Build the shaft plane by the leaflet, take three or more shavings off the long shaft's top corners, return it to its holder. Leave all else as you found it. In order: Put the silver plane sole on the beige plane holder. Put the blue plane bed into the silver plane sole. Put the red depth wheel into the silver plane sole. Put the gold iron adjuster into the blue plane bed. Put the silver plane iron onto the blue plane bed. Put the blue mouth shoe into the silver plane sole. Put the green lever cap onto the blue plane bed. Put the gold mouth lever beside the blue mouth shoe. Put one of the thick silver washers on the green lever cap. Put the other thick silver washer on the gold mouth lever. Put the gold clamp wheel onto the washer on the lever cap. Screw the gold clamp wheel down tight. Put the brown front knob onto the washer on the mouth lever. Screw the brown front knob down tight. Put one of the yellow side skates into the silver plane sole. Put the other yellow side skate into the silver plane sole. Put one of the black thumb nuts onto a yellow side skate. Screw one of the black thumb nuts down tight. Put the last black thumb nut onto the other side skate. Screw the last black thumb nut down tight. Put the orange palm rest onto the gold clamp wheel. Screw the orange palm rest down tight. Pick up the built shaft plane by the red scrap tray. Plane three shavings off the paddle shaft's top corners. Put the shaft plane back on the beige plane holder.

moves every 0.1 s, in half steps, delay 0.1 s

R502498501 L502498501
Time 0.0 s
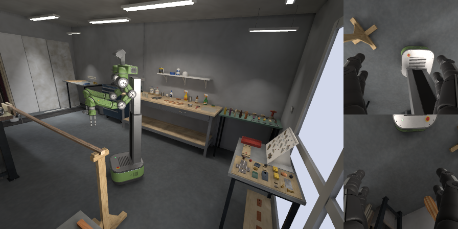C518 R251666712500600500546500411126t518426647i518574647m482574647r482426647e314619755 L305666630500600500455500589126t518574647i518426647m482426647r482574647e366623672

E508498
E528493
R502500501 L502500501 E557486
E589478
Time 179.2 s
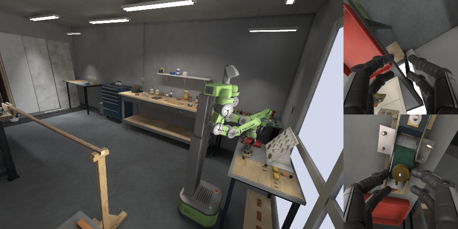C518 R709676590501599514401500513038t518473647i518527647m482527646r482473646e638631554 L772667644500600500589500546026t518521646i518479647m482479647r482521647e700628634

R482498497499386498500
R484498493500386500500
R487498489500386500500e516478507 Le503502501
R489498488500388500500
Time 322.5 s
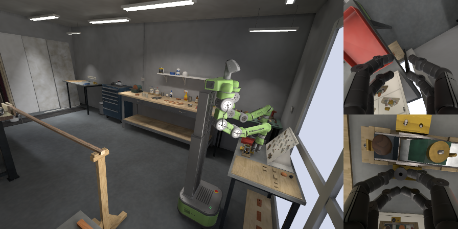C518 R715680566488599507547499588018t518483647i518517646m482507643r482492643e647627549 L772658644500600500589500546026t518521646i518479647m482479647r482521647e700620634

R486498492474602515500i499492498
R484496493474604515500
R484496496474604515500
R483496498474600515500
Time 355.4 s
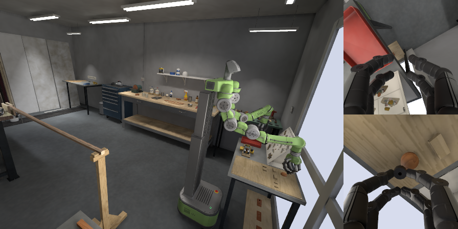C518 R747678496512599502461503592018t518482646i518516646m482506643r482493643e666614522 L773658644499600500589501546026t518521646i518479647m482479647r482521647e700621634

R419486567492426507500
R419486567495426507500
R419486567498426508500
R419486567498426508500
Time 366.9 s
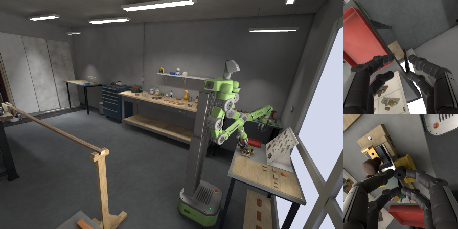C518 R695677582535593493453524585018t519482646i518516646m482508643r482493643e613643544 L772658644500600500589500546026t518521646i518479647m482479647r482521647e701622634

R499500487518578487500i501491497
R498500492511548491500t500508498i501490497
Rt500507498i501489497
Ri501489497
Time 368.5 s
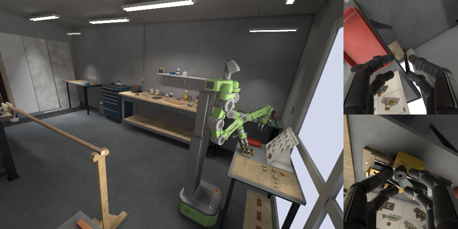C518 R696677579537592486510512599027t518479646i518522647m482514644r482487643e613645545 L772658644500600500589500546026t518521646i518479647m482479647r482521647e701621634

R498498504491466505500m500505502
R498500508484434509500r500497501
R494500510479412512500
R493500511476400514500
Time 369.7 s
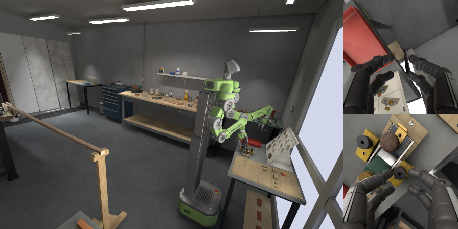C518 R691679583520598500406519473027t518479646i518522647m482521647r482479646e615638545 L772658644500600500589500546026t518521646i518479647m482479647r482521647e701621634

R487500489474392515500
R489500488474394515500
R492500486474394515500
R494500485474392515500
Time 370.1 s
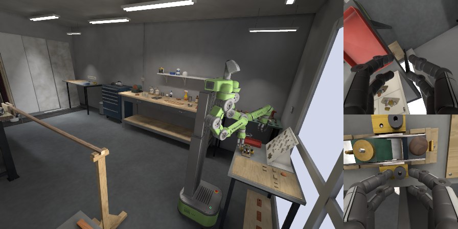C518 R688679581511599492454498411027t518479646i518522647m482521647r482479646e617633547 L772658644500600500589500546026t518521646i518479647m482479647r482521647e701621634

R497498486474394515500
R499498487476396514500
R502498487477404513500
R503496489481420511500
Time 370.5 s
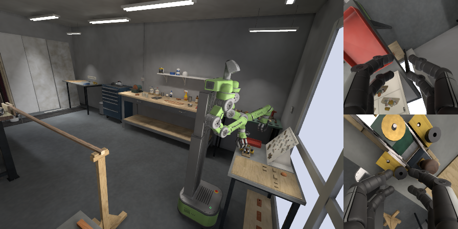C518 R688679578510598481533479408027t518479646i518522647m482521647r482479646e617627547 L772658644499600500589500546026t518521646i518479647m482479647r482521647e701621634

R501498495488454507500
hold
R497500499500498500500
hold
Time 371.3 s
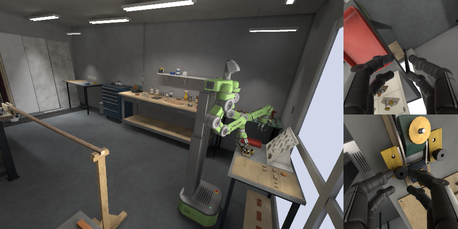C518 R689679577513596477566474430022t519481646i518519647m482518647r482482646e617625547 L772658644500600500589500546026t518521646i518479647m482479647r482521647e701621634

Rt500501500i500497499m500498500r500501500
Rt500504499i500491497m500494498r500505498
R497500499501506497500t500507497i500487495m500492496r500508496
R495500503508534493500r500508497
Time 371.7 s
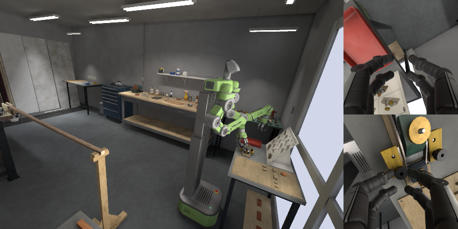C518 R689679577513596477565474429020t519482647i518518647m482513646r482486646e617625547 L772658644500600500589500546026t518521646i518479647m482479647r482521647e701622634

R492500507517564490500t500508497i500487496m500494498r500506498
R493500511523588487500
R494500513524600486500e501510497 Le500502500
R496500514526606485500i500488496e498512497
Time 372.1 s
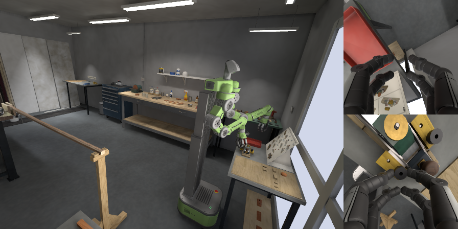C518 R688679579510598483519481404018t518483646i518517647m482507644r482492643e617628547 L773658644500600500589500546026t518521646i518479647m482479647r482521647e701621634

R499500514528606484500
R502500512526606485500
R507498512526608485500
R508498509526606485500
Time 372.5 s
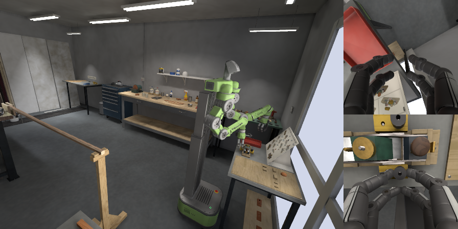C518 R688680582512599494442502419017t518482647i518515646m482507644r482492643e616632546 L772658644500600500589500546026t518521646i518479647m482479647r482521647e701622634

R509498508528606484500t500509497i500491497
R512498505527606482500
R513496502525606483500
R513496499526608485500
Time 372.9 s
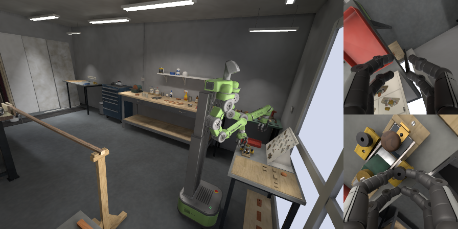C518 R691679584522597500403522488018t518481647i518515646m482507644r482492643e614638545 L772658644500600500589500546026t518521646i518479647m482479647r482521647e701622634

R511496496528606484500
R509496492527606482500
R509496488525606483500
R506498487526608485500i499492499
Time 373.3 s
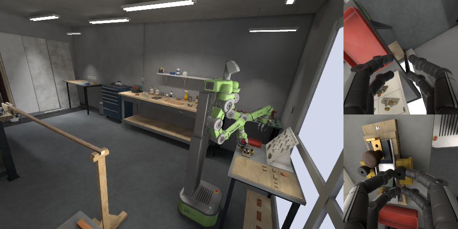C518 R694678583533594497429527565018t518482647i518515645m482507644r482492643e613642544 L772658644499600500589501546026t518521646i518479647m482479647r482521647e701622634

R504498486526606485500
R501500486524596486500
R499500487518580487500i499490498
R498500492509546492500
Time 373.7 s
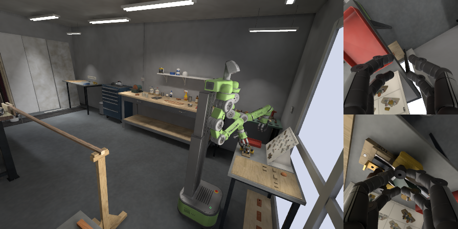C518 R696677580537592488496514599018t518483647i518517647m482507644r482492643e613644545 L772658644500600500589500546026t518521646i518479647m482479647r482521647e701622634

R496502498503516498500i499489497
Ri499489496
hold
Rt500506498i499492498r500501500
Rt500502499i500497499m500499500
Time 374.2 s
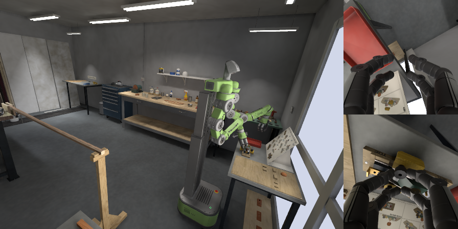C518 R696677579537592486510511599018t518483647i518517647m482507644r482492644e614645545 L772658644500600500589500546026t518521646i518479647m482479647r482521647e701622634

Rt500499500i500501500m500501500r500499500
Rt500499500i500501500m500502500
Rt500498500i500502500m500503500r500497500
Rt500498500i500502500m500503500r500497500
Rt500496500i500504500m500504500r500495500
R497498499t500498500
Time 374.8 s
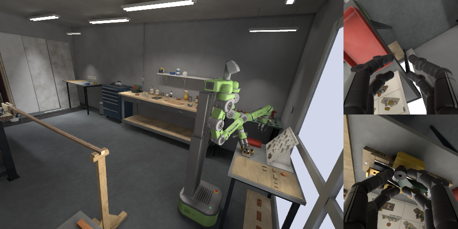C518 R696677579537592486510512599023t518480647i518519647m482509644r482490643e614645545 L773658644500600500589500546026t518521646i518479647m482479647r482521647e701622634

Rm500508502r500494502
Ri500501500m500508503r500493503
R497498499500494500500m500508503r500493503
R498500504493466504500i500499499m500505501
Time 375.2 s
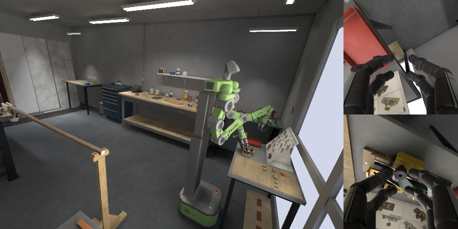C518 R696677579537592486510512599028t518478647i518522647m482516645r482484645e614645545 L772658644500600500589500546026t518521646i518479647m482479647r482521647e701622634

R496500509484434509500
R494500510476412511500m500502500r500498500
R492500509473400513500
R490500510474394515500
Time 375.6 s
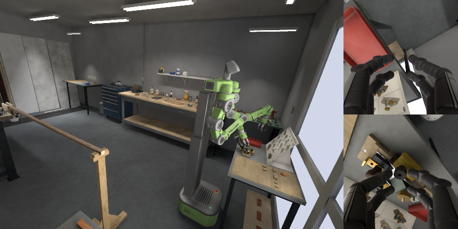C518 R695678581536593492466521592027t518478647i518521646m482521646r482479647e613644544 L772658644500600500589500546026t518521646i518479647m482479647r482521647e701622634

R487502510475394517500
R487502505474394515500
R486502503474394515500
R485500502474394515500
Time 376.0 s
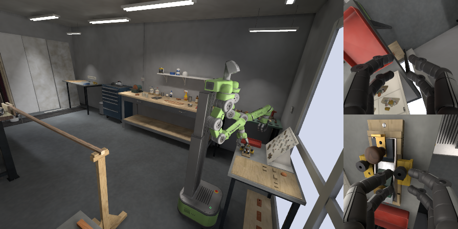C518 R693678583528596499410527534027t518478647i518521646m482521646r482478646e613641545 L772658644500600500589500546026t518521646i518479647m482479647r482521647e701622634

R483502498474394515500
R483502494474394515500
R486500492474394515500
R488500491474392515500
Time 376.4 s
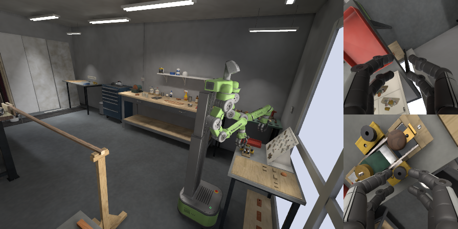C518 R690679583517598498413514454027t518478647i518521646m482521646r482478646e615637546 L772658644500600500589500546026t518521646i518479647m482479647r482521647e701622634

R489500488474392515500
R490500487474394515500
R494500485474394515500
R498498485474394515500
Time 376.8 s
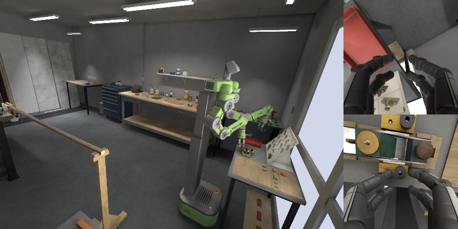C518 R688679581510599489474492404027t518478647i518521646m482521646r482478646e617631547 L772658644500600500589500546026t518521646i518479647m482479647r482521647e701622634

R499498487476396514500
R500498488477406513500
R501498490481422511500
R501498495488454507500e498478501 Le500502500
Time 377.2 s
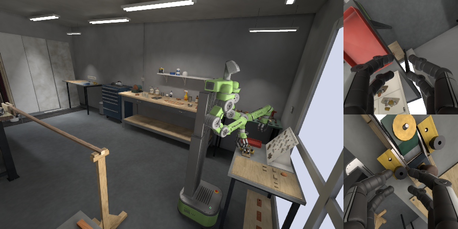C518 R688679577512597479549476416027t518478647i518521646m482521646r482478646e617626547 L772658644500600500589500546026t518521646i518479647m482479647r482521647e701622634

R498500497497484502500
hold
R497500499500500500500
hold
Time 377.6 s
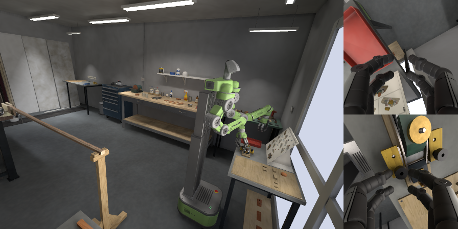C518 R689679577513596477566474429027t518478647i518521646m482521646r482478646e617623547 L772658644499600500589501546026t518521646i518479647m482479647r482521647e701622634

hold
Rt500503500i500498500m500497500r500502500
Rt500506500i500496500m500495500r500505500
hold
Rt500506500i500496500m500495500r500505500
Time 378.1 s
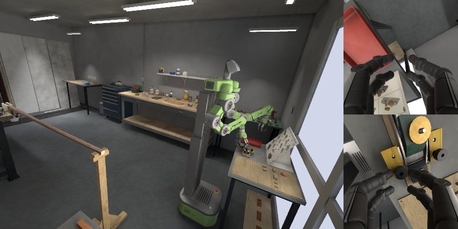C518 R689679577513596476566474430023t518481647i518520646m482519647r482480646e617623547 L772658644500600500589500546026t518521646i518479647m482479647r482521647e701622634

Rt500500499i500501500m500496500r500505500
Rt500505498i500495498m500496498r500504498
Rt500508497i500489497m500492497r500508497
Ri500489496m500493497
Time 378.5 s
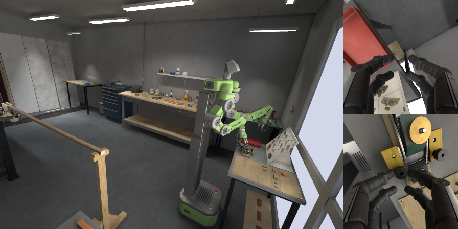C518 R689679577513596477566474430021t518482647i518520647m482514646r482486646e617623547 L772658644500600500589500546026t518521646i518479647m482479647r482521647e701622634

R497498499502506499500t500508497i500489497r500505498
R495500503508534493500
R494500506515566489500
R494500510523588487500
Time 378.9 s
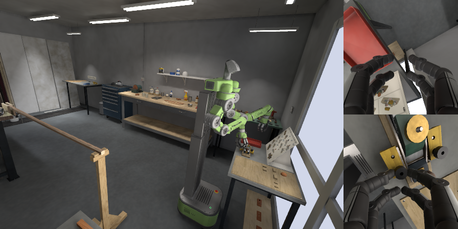C518 R688679577513597478557474422019t518483647i518518646m482508643r482492643e617624547 L772658644500600500589500546026t518521646i518479647m482479647r482521647e701622634

R495502512526600485500
R498500513526606485500
R500500512526606485500
R502500512526606485500
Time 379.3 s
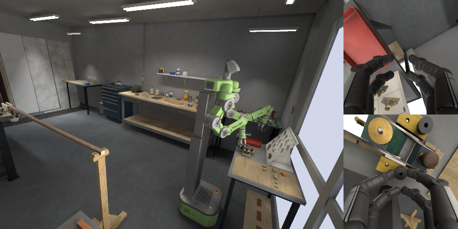C518 R688680580510599487488489401018t518483647i518517646m482508643r482492643e617629547 L772658644500600500589500546026t518521646i518479647m482479647r482521647e701622634

R504500511526606485500
R508498509525606483500
R508498507527606482500i500493498
R509496504528608484500
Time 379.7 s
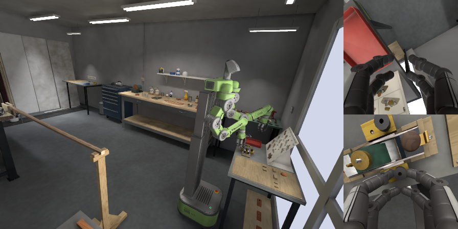C518 R690680583515599497421511440018t518483647i518516646m482508643r482492643e615635546 L772658644500600500589500546026t518521646i518479647m482479647r482521647e701622634

R511496503526608485500
R511496499526606485500
R511496496528606484500
R509496492527606482500
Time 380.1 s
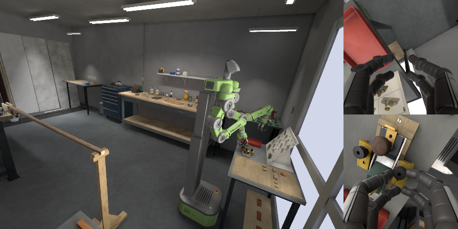C518 R693679584526597500405526519018t518482647i518516645m482508643r482492643e613640545 L773658644499600500589500546026t518521646i518479647m482479647r482521647e701622634

R507496489525606483500
R506496487526608485500
R504496486526606485500
R501498486523596484500
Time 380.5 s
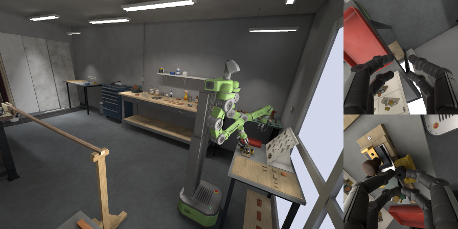C518 R695678582535593494453523585018t518482647i518516645m482508643r482492643e613643544 L772658644500600500589500546026t518521646i518479647m482479647r482521647e701622634

R498498488519580489500
R496500493512546493500
R496500498503516498500
R497500499
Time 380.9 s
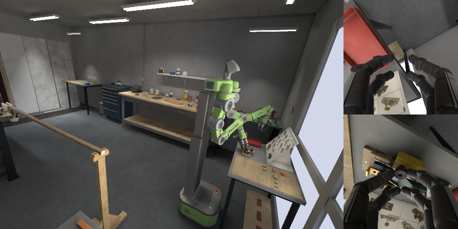C518 R696677579537592486509512599018t518484646i518517646m482508643r482492643e613644545 L773658644500600500589500546026t518521646i518479647m482479647r482521647e701622634

hold
Rt500506498i500493498
Rt500502499i500498499
Rt500499500i500501500m500501500r500499500
Rt500499500i500501500m500502500r500498500
Rt500498500i500502500m500503500r500497500
Rt500498500i500503500m500503500r500497500
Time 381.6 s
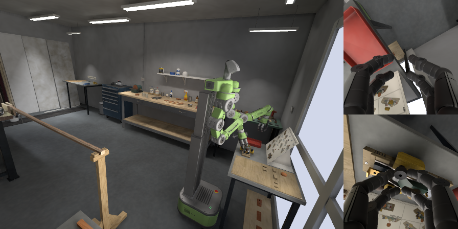C518 R696678579537592486510512599021t518482647i518519646m482509643r482491643e614644545 L772658644500600500589500546026t518521646i518479647m482479647r482521647e701622634

Rt500496500i500504500m500504500r500496500
Rt500498500i500502500m500507501r500494501
Ri500500501m500508502r500493502
Rm500507503r500493503
R497498499499494498500i500499500m500505502r500494502
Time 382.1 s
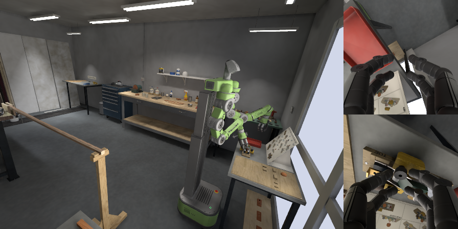C518 R696678579537592486510512599027t518479647i518522646m482515644r482485644e614644545 L772658644500600500589500546026t518521646i518479647m482479647r482521647e701622634

R498498504492466502500t501500500m500504501
R496500509484434509500r500498501
R494500510477412513500
R493500511476400514500
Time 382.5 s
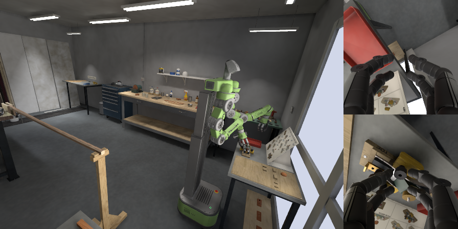C518 R696678580537592490484518597026t518479647i518521647m482521646r482479646e613644544 L772658644500600500589500546026t518521646i518479647m482479647r482521647e701622634

R490500510474396515500
R489500509474394515500
R485502506474394515500
R484502504474394515500
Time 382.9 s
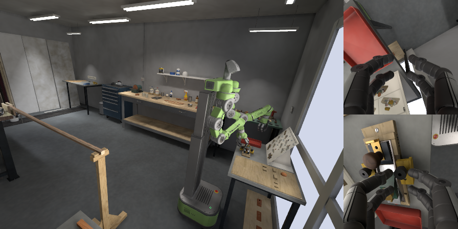C518 R694678583531595498419527553026t519479647i518521646m482521646r482479647e613642544 L772658644500600500589500546026t518521646i518479647m482479647r482521647e701622634

R484502500474394515500
R483502498474394515500
R484502496474392515500
R486500492474392515500
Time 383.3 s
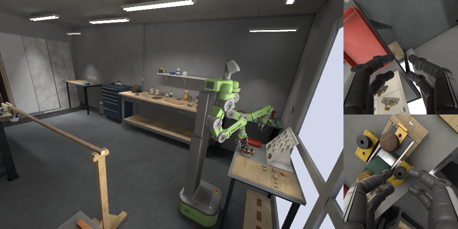C518 R691679583520598500406519473026t519479647i518521646m482522646r482479647e614638545 L772658644500600500589500546026t518521646i518479647m482479647r482521647e701622634

R487500489474394515500r500499500
R489500488474394515500
R492500486474394515500
R495500487474394515500
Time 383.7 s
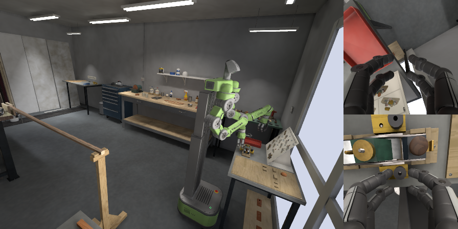C518 R688679581511599492455498411026t519479647i518521646m482522646r482479647e617633547 L772658644500600500589500546026t518521646i518479647m482479647r482521647e701622634

R497500486474394515500
R498498485476396514500
R502498487477404513500
R504496491481420511500
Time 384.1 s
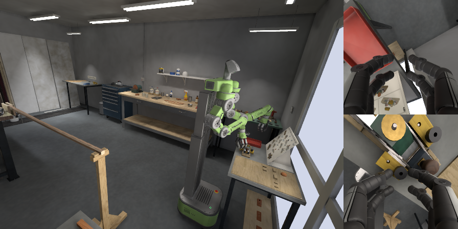C518 R688679578511598481533479408026t519479647i518521646m482522646r482478647e617627547 L772658644499600500589500546026t518521646i518479647m482479647r482521647e701622634

R501498495488454507500
Re497484499
R497500499499498498500
hold
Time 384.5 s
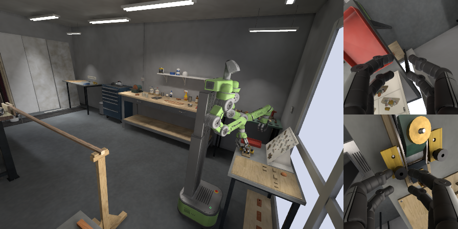C518 R689679577513596476566474430026t519479647i518521646m482522646r482478647e617624548 L772658644500600500589500546026t518521646i518479647m482479647r482521647e701622634

hold
Rt500503500i500498500m500498500r500503500
Rt500505500i500495500m500496500r500505500
R497498499t500505500r500505500
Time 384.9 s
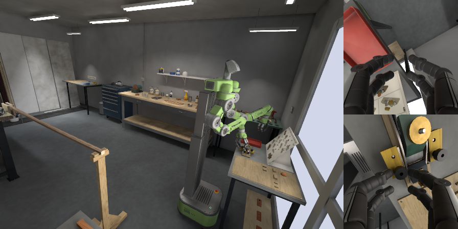C518 R689679577514596476566473430024t519480647i518520646m482521646r482479647e617624547 L772658644500600500589500546026t518521646i518479647m482479647r482521647e701622634

Rt500502500i500495500m500496500r500505500
Rt500500499i500501500m500496501r500505500
Rm500496501
Rt500505499i500494498m500497499r500504499
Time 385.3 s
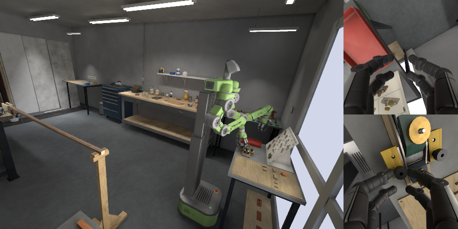C518 R689679577514596476566473430022t519481647i518519647m482516647r482485647e617624547 L772658644500600500589500546026t518521646i518479647m482479647r482521647e701622634

Rt500509498i500488497m500493497r500507497
R497500499502506499500i500487496m500493496r500508496
R495500503509534495500t500509497m500494497r500507497
R492502507517564490500i500488496
